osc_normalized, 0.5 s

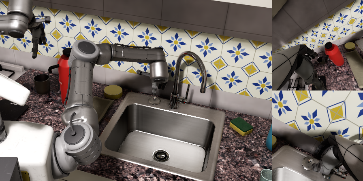R 692 -528 254, 20 8 -98, 90 -41 15, 35, tips 14 25 134, 25 77 135, 6 77 135, -11 77 131. L 559 -30 538, 0 0 -100, -100 0 0, 104, tips 9 10 133, 25 -112 135, 7 -113 135, -11 -113 131. Camera -651 -340 1143, 83 -6 -55, -5 -100 3

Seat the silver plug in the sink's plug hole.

[0.051, -0.005, -0.101, -0.004, -0.001, -0.048, 0.41, 0.005, 0.036, -0.006, 0.000, -0.022, 0.002, 0.000, -0.007, -0.007, 0.000, -0.012, 0.000, 0.000, -0.001, 0.000, 0.000, 0.000, 0.000, -1.00, 0.000, 0.000, 0.000, 0.000, 0.000, 0.000, 0.000, 0.000, 0.000, 0.000, 0.000, 0.000]
